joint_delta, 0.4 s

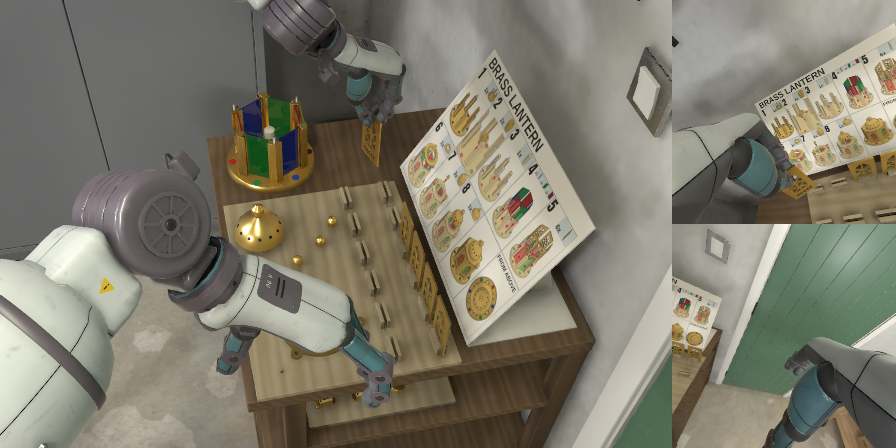R joints 79 97 -54 132 67 -81 64, 492 -488 428, 0 -1 -100, 90 -44 0, 119, tips 21 -14 152, 30 130 154, 6 130 155. L joints 108 31 -110 98 50 -67 89, 783 56 228, 5 2 -100, -99 -13 -5, 0, tips 22 -49 153, 30 -67 154, 6 -66 155. Torso joints 543. Base. Camera 382 -878 1109, 22 62 -75, 95 -32 2

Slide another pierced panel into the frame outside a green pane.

R501500501500500499500500t500500500m500500500 L515547492556510372617501t503478492i499512495m501510495 B500500500
